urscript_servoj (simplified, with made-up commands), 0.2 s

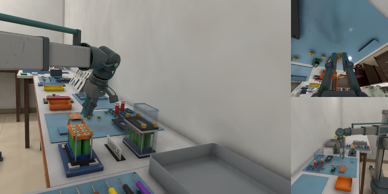R joints 62 90 118 118 22 -91 -92, 448 -574 860, 32 19 -93, -49 87 0, 14. Torso joints 586. Base. Camera -307 -379 1086, 84 -50 -19, -50 -86 9
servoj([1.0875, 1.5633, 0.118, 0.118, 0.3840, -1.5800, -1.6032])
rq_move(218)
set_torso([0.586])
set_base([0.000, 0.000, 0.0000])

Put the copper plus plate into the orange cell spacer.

servoj([1.0244, 1.5795, 0.118, 0.118, 0.1916, -1.5730, -1.5394])
rq_move(230)
set_base([0.000, 0.000, 0.0001])
